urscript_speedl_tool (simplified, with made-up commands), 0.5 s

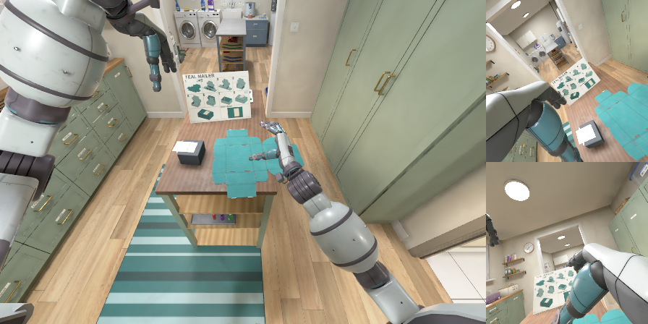R 61 449 531, -71 35 62, 33 -61 72, 119, tips 21 -14 152, 30 130 154, 6 130 154. L -246 215 568, 0 100 0, 0 0 -100, 119, tips 21 14 152, 30 -130 154, 6 -130 154. Base. Head 0 47. Camera 1546, 0 73 68, 100 0 0

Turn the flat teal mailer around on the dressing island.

right: speedl(in_tool([-0.065, -0.098, -0.039, 0.02, 0.41, 1.62]), a=5)
right: rq_move(0)
right: set_thumb([0.000, 0.000, 0.000])
right: set_index([0.000, 0.000, 0.000])
right: set_middle([0.000, 0.000, 0.000])
left: speedl(in_tool([0.000, 0.000, 0.000, 0.00, 0.00, 0.00]), a=5)
left: rq_move(0)
left: set_thumb([0.000, 0.000, 0.000])
left: set_index([0.000, 0.000, 0.000])
left: set_middle([0.000, 0.000, 0.000])
set_base([0.000, 0.000, 0.000])
set_head([0.00, 0.00])
